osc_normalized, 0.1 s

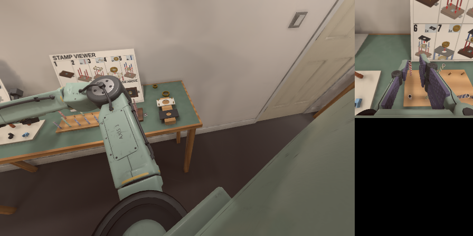R 912 202 119, 77 -32 -55, -38 -93 0, 24. Base. Camera 222 -44 514, 56 -38 -74, -56 -83 0

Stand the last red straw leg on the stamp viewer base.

[0.042, -0.003, -0.067, 0.000, 0.000, 0.000, 0.61, 0.000, 0.000, 0.000]
